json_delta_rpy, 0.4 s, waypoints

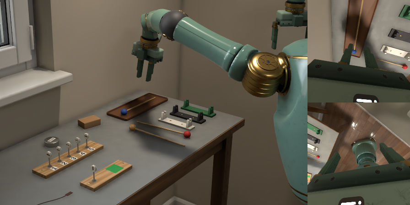R 475 7 285, 0 0 -100, 0 -100 0, 110. L 614 510 138, 7 12 -99, -70 -70 -14, 33. Camera -1193 755 763, 92 -14 -37, -15 -99 2

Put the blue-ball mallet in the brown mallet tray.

{"done": true}
